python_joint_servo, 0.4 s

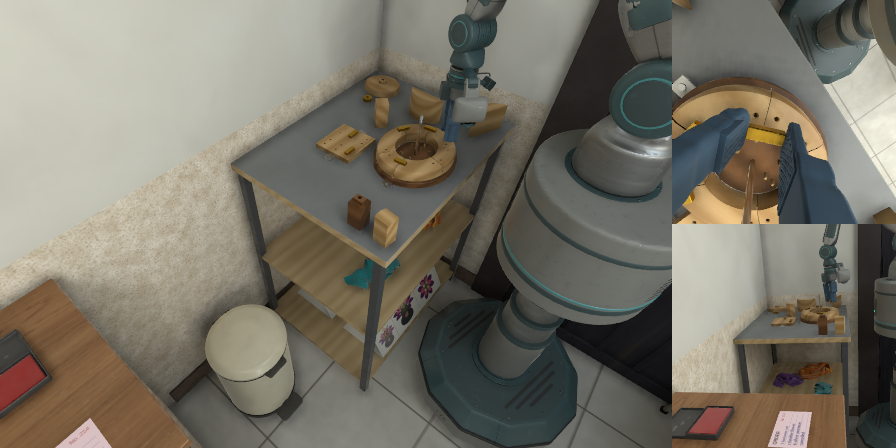R joints -6 30 135 15 21 -58, 380 57 90, -10 8 -99, -76 64 13, 32. Torso joints 251. Base. Camera -133 792 705, 54 -39 -75, -59 -81 0
arm.servo_j([-0.097, 0.520, 2.356, 0.256, 0.365, -1.016])
arm.gripper.move(0.032)
torso.move(0.251)
base.move(0.000, 0.000, 0.000)

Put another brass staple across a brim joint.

arm.servo_j([-0.096, 0.559, 2.360, 0.288, 0.318, -1.050])
arm.gripper.move(0.023)
